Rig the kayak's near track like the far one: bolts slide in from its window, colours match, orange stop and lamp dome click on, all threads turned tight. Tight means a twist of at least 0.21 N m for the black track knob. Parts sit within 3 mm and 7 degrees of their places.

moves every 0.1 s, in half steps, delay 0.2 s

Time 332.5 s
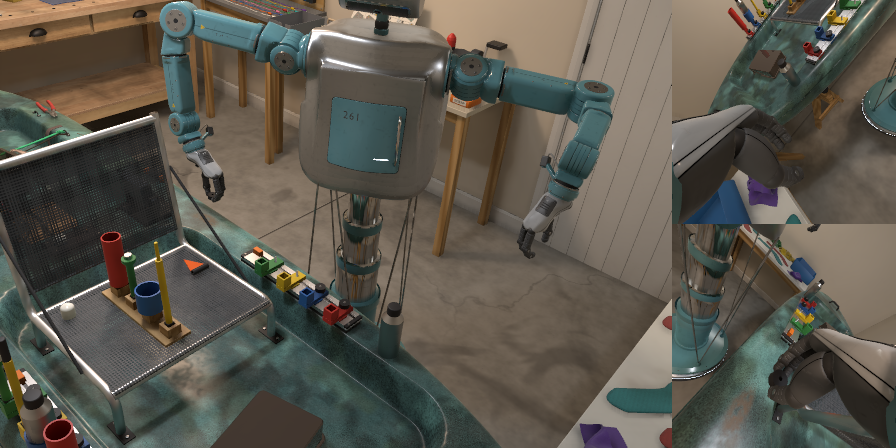C534 R431746641500600500568500427021t514527624i524563626m507563625e405631676 L631707544525595519576469557040t515481624i524426625m506426626e667646611

R581494425498502501500
R580496423498504501500
R578496422
R576498423500504500500e518634528
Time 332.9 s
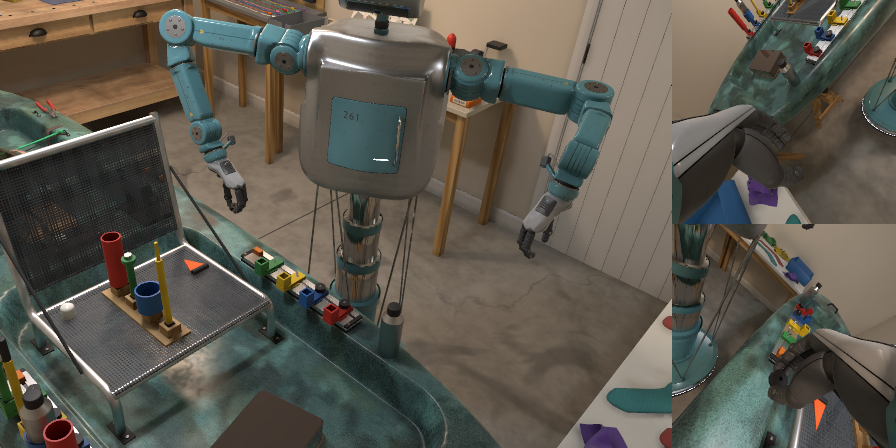C534 R446745627500600500567500426020t514528624i524563625m507563625e404638676 L631707544525595519576469557040t515481624i524426625m506426626e667646611

R576498423
R577498418498502501500
R575502419500504500500
R577504418
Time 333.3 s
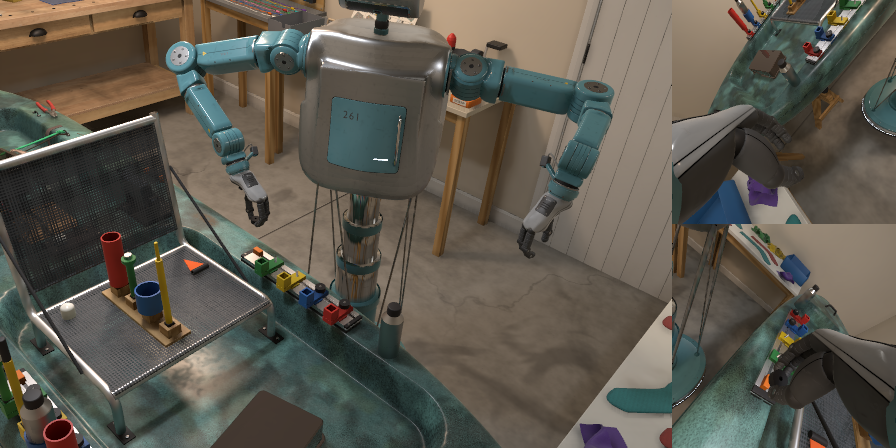C534 R465744608500600500565500424020t514528624i524563625m507563625e411673678 L631707544525595519576469557040t515481624i524426625m506426626e667646611

R577508418499504498500t502510498m499494498
R573512419
R568522425498504501500
R560528433498504501500
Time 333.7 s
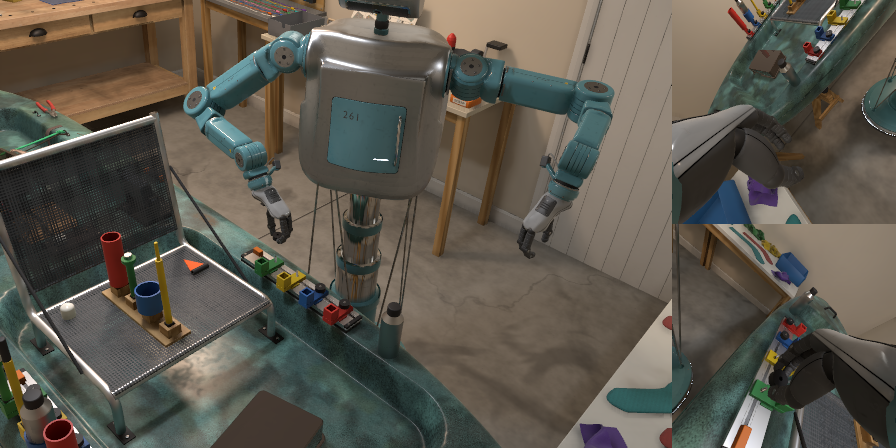C534 R482746591501600500563500422020t514527624i524563625m506563625e425696664 L631707544525595519576469557040t515481624i524426625m506426626e667646611

R539532456500504500500
R519532478500504500500
R506520492
R501508498
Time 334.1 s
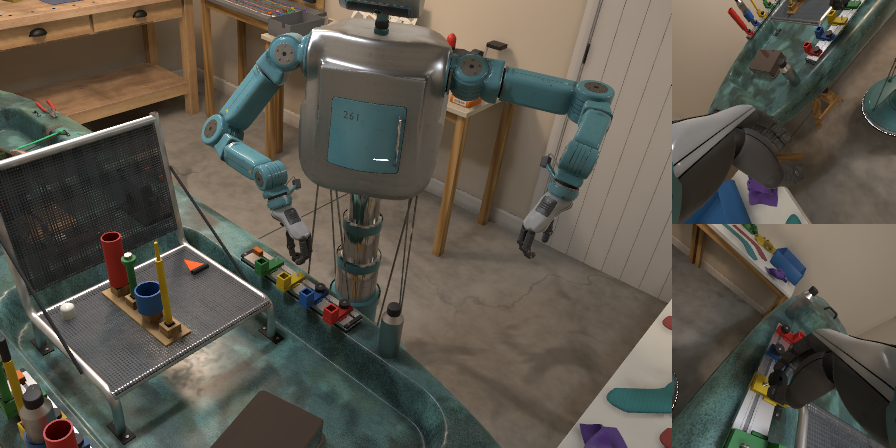C534 R492751579500600500561500421020t515527624i524563625m506563625e434704656 L631707544525595519576469557040t515481624i524426625m506426626e667646611

hold
hold
hold
hold
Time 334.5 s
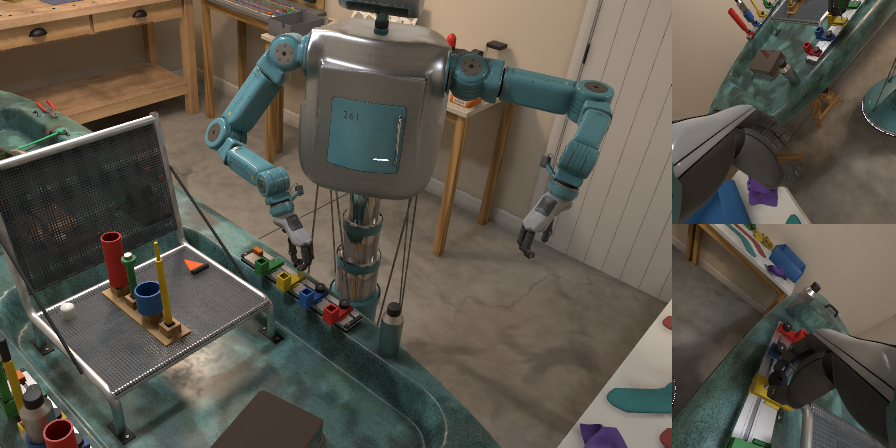C534 R493754578500600500560500420020t515527624i524563625m506563625e436705655 L631707544525595519576469557040t515481624i524426625m506426626e667646611

hold
R498510499
R497518497
R498522499499502502500
R500518500
R500510500500500500500
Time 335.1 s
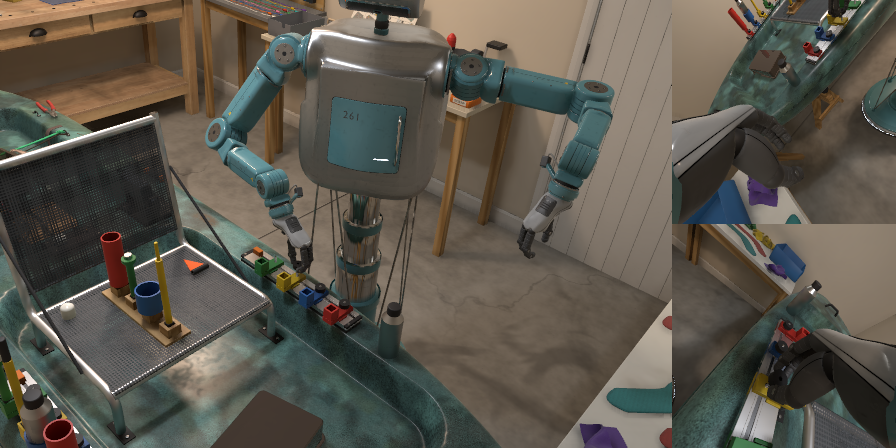C534 R492756577500600500560500420020t515527624i524563625m506563625e437705655 L631707544525595519576469557040t515481624i524426625m506426626e667646611

hold
hold
R500500500
R500502500
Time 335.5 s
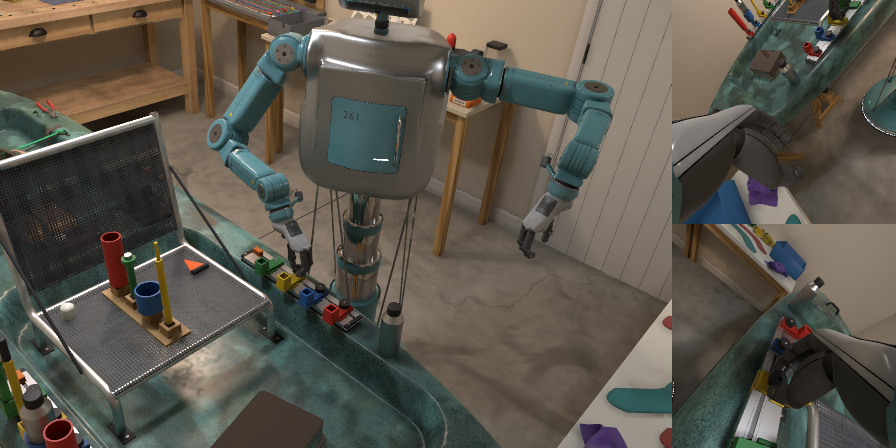C534 R492758577500600500560500420020t515527624i524563625m506563625e437706656 L631707544525595519576469557040t515481624i524426625m506426626e667646611

R500508500
R500516500
R500512500
hold
hold
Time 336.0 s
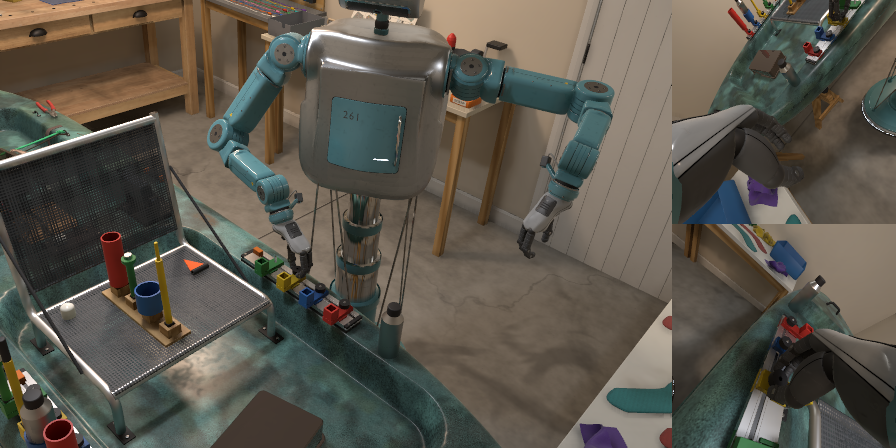C534 R492760577500600500560500420020t515527624i524563625m506563625e438706656 L631707544525595519576469557040t515481624i524426625m506426626e667646611

R500500500500496500500t500506499i499497499m500498499
R499500498500486500500t500500499i500499500m500499500
R499500498500450500500t500499500i500501500m500501500
R500500500500412500500t500499500i500502500m500502500e466458431
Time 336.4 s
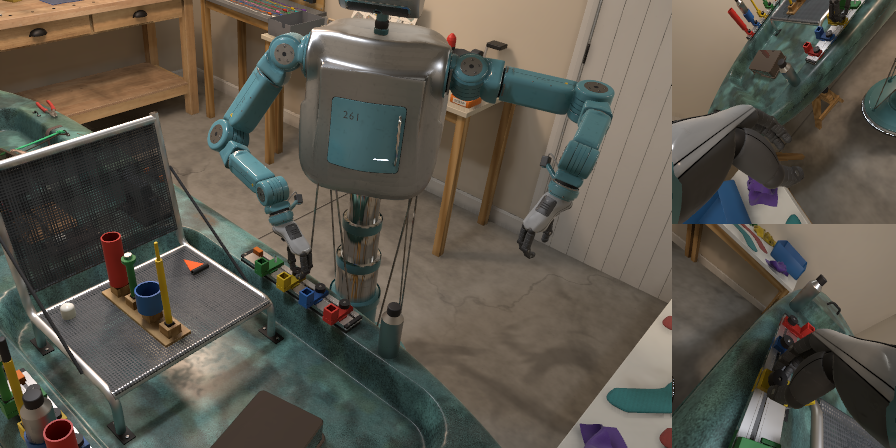C534 R492760577500600500562500421021t515527625i524563625m506563625e437705655 L631707544525595519576469557040t515481624i524426625m506426626e667646611

R498500501502394499500t500499500i500503500m500503500
R500500500502390499500t500498500i500503500m500503500
R502498499500390500500i500503500m500503500
R502498499500390500500t500499500i500503500m500503500
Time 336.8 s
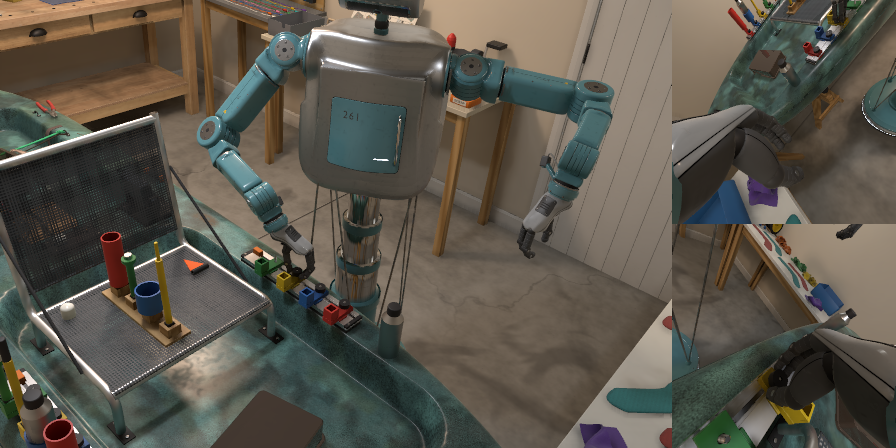C534 R492761577499600500596501473026t515525624i524566625m506565625e433697638 L630707544525595519576469557040t515481624i524426625m506426626e667646611

R500498500502390499500
R500500500502392499500t500501500
R500500500501392502500m500501500
R500500500501390502500t500504500i500498500m500497500
